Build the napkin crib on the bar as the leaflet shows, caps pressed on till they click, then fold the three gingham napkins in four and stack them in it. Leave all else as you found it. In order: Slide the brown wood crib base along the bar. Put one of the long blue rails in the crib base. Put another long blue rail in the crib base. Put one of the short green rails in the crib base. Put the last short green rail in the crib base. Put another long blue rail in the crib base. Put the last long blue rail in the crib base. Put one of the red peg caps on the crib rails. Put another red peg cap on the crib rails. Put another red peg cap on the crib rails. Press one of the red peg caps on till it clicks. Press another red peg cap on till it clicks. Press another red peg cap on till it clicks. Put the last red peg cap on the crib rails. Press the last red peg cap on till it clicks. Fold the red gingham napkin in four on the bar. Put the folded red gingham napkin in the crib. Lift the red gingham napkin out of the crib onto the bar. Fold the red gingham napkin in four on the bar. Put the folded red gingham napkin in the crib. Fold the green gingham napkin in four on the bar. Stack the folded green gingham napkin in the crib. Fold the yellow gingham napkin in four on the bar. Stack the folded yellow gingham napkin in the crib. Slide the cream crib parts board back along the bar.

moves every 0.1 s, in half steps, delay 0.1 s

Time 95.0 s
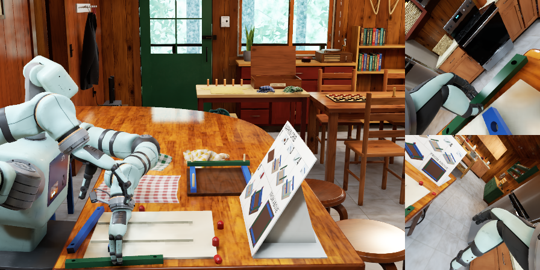C513 R448585500500600500598500480081t513490603i518589604m503590605e347563492 L445641541499600500491500600016t513475604i517447605m504446605e446598637

Li500508497m500505498
Lt501485495i500509497
hold
hold
Lt501492498i499504499m500503499
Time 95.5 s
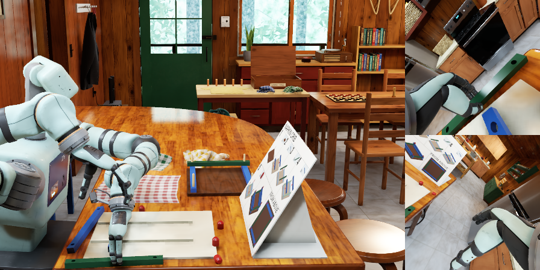C513 R448585500500600500598500480081t513490603i518589604m503590605e347563492 L445641541499600500491500600015t513474604i518446605m504446605e446598638

Lt500501500i499500500m500501500
Li500499500m500499500
Lt500501500i500499500m500498500
hold
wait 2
Li501500500m500501500
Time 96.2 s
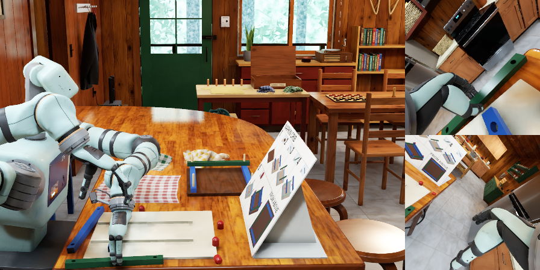C513 R448585500500600500598500480081t513490603i518589604m503590605e347563492 L445641541499600500491500600019t513476605i517444605m504444605e446598638

hold
L494498505
hold
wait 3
L496500502
hold
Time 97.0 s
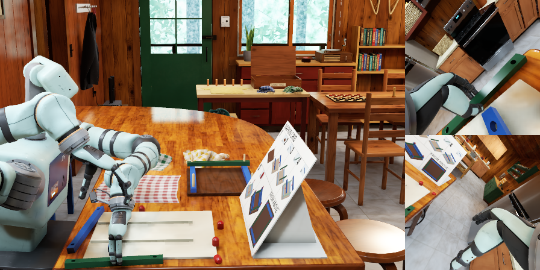C513 R448585500500600500598500480081t513490603i518589604m503590605e347563492 L445641541499600500491500600019t513476605i518444605m504444605e446598638

L494502501
L493504503
L495506504t500500499
L495504504
hold
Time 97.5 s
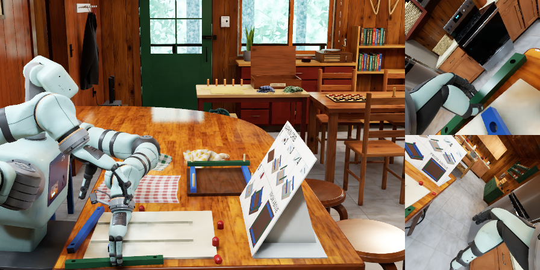C513 R448585500500600500598500480081t513490603i518589604m503590605e347563492 L445642541499600500491500600018t513475604i518444605m504444605e446598638

Li499500500
hold
Lt500501501
Lt500503501i500504500
hold
Lt500501500i500499500
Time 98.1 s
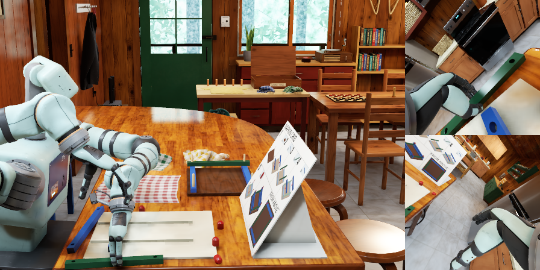C513 R448585500500600500598500480081t513490603i518589604m503590605e347563492 L445642541499600500491500600018t513475604i518445605m504444605e446598638

Lt500495499i500502499m500502499
Lt501489497i500505498m500504499
Lt501486496i500509497m500505498
hold
Li499508498
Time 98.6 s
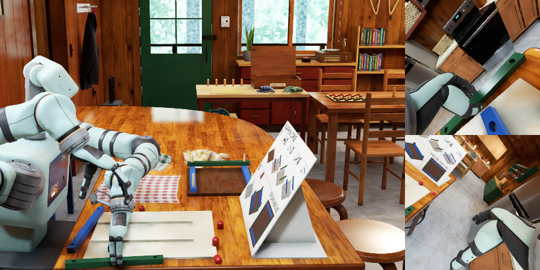C513 R448585500500600500598500480081t513490603i518589604m503590605e347563492 L445642541499600500491500600016t513474604i518446605m504445605e446598638

hold
hold
L495480504
L495456504
L497436508
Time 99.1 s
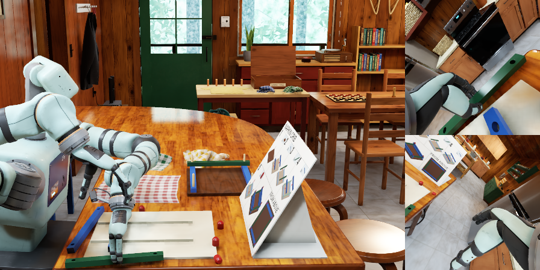C513 R448585500500600500598500480081t513490603i518589604m503590605e347563492 L445639541499600500491500600015t513474604i517446605m504446605e446597638

L502426518
L511438540
L523454561
L528464574
L530468578
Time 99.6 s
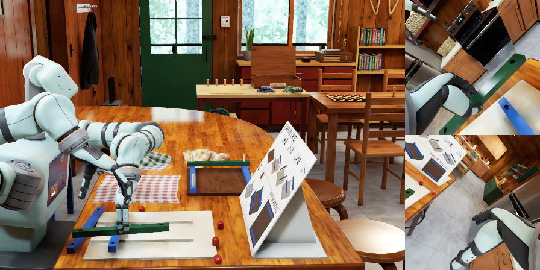C513 R448585500500600500598500480081t513490603i518589604m503590605e347563492 L450623551500600500491500600015t513474604i517446605m504446605e449588645

L531470577
L530470575
L530474575
L530478575
L532488579
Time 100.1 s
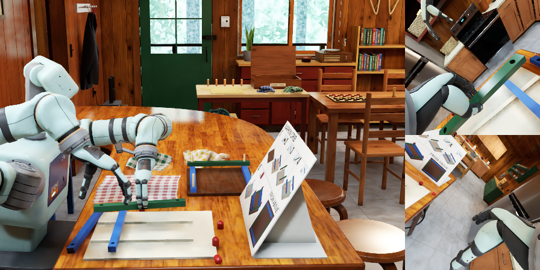C513 R448585500500600500598500480081t513490603i518589604m503590605e347563492 L459615571500600500491500600015t513474604i517446605m504446605e453586665

L533496580500502500500
L532498582
L532500582
L533500580
L533500580503502500500
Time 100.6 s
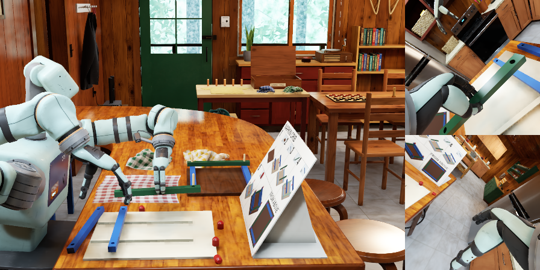C513 R448585500500600500598500480081t513490603i518589604m503590605e347563492 L469614593500600499492501600015t513474604i517446605m504446605e452588684

L532500579
L532500579
L532500579500500500500
L532498579
L532498579501502498500
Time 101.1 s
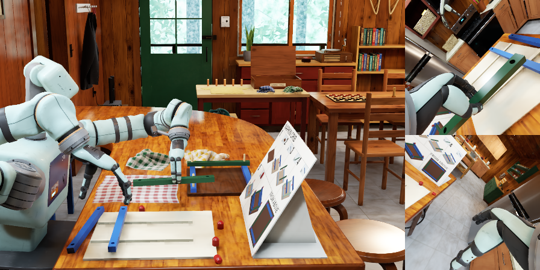C513 R448585500501600500598500480081t513490603i518589604m503590605e347563492 L479614615500600499493501600015t513474604i517446605m504446605e447592701

L533498580
L532498579
L532498579500502500500
L532500579
L532498579
